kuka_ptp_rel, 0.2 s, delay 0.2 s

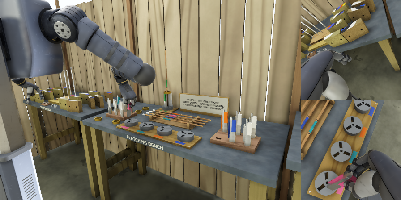R joints 29 45 -51 112 -143 99 -9, 467 -242 933, 42 33 -85, -36 -80 -49, 6, tips 15 37 124, 24 57 125, 6 58 125, -10 42 56, -22 42 51. L joints 51 94 -92 123 22 -34 75, 386 416 966, 0 0 -100, -100 -9 0, 96, tips 15 12 123, 24 -105 124, 6 -106 125, -10 -40 66, -22 -39 60. Torso joints 842. Base. Camera -536 -724 1221, 92 32 -24, 31 -95 -6

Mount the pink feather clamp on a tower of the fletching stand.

R: PTP_REL {A1 1.34, A2 -0.13, A3 -2.20, A4 -1.33, A5 0.38, A6 -1.22, A7 0.74}
R: GRIP(0.0)
L: PTP_REL {A1 -0.02, A2 -0.05, A3 0.01, A4 -0.25, A5 0.17, A6 0.21, A7 -0.15}
